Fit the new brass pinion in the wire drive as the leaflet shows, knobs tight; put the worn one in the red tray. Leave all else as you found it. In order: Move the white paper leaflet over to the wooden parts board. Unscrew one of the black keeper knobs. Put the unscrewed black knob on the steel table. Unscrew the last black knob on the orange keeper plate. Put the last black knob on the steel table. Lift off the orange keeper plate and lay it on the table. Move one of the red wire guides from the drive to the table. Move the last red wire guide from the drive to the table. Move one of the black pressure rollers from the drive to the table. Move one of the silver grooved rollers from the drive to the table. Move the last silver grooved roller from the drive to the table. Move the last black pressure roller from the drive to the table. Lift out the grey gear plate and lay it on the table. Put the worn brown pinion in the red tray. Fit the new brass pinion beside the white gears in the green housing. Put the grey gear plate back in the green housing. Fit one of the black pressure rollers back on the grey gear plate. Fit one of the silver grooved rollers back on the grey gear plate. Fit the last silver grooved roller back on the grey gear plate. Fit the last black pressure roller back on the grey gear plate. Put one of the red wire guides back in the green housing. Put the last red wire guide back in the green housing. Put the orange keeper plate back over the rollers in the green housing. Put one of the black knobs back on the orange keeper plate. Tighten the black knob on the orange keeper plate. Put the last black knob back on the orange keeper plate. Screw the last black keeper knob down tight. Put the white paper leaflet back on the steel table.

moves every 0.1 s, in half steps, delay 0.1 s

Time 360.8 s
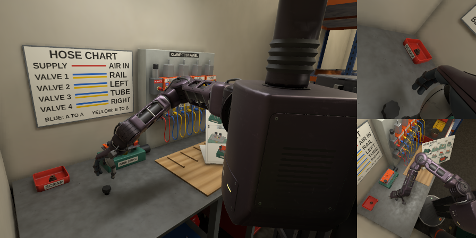C517 R437606409500600500406500535046t512510604i520569606m505569605r492534555l482533550e505530440

R503528490500496500500
R502514496
hold
hold
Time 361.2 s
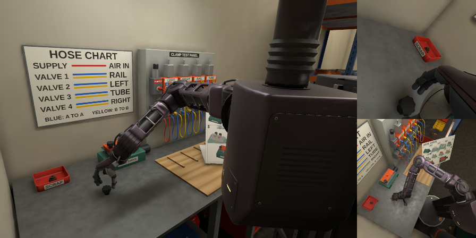C517 R438612406500600500405500532046t512510604i520569606m505569605r492534555l482533550e503533438

hold
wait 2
R497500500
hold
hold
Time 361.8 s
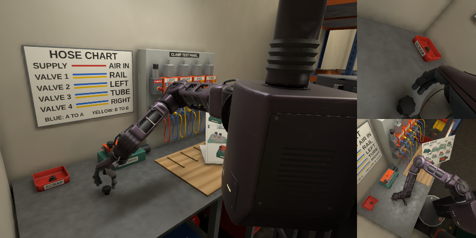C517 R438613407500600500405500532046t512510604i520569606m505569605r492534555l482533550e503533438

hold
R503506498t501505500i500495500m500495500
R503514498
R502520499t500505500i500495500m500495500
R500518497t500504500i500494500m500495500
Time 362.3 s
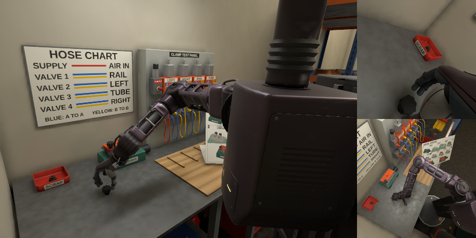C517 R438614407500600500405500532040t513513604i520565606m505565605r492534555l482533550e502534438

R500510497t500504500i500494500m500495500
Rt500504500i500494500m500495500
R502500499t500504500i500494500m500495500
Rt500504500i500494500m500495500
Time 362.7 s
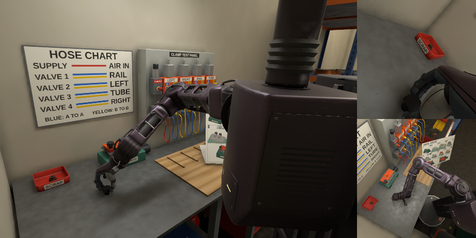C517 R438617407500600500405500532030t513517604i520559606m505559605r492534555l482533550e502535438

Rt500499500i500499500m500495500
Rt500503499i500497499m500499499
Rt501508498i499496498m500498498r500500498l501500499
R502498499t501513497i499495498m500497498l501500498
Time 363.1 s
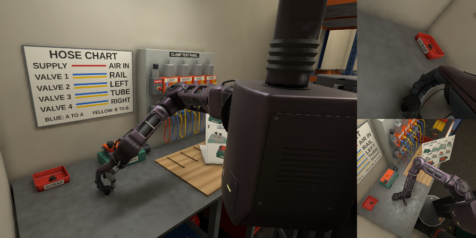C517 R438617407500600500405500532027t513517604i520556606m505556605r492534555l482533550e502535438

R502486499t501512498r500500497
R502470499i499494499m500496499l501500498e506482505
R500452500t501510499r500500498l500500498e512472509
R501438504500502500500r500500498
